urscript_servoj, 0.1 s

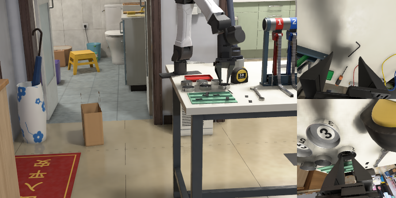R joints 22 4 124 31 105 36, 365 -201 19, 41 -12 -91, 29 96 0, 23. L joints -16 2 100 77 90 -15, 291 377 132, 2 0 -100, -2 100 0, 75. Camera 1920 -837 457, -94 19 -29, 21 98 -3
servoj([0.3782, 0.0778, 2.1720, 0.5408, 1.8392, 0.6272]) # right
rq_move(177) # right
servoj([-0.2764, 0.0388, 1.7410, 1.3458, 1.5701, -0.2532]) # left
rq_move(0) # left

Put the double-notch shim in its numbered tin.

servoj([0.3786, 0.0809, 2.1789, 0.5288, 1.8392, 0.6272]) # right
rq_move(188) # right
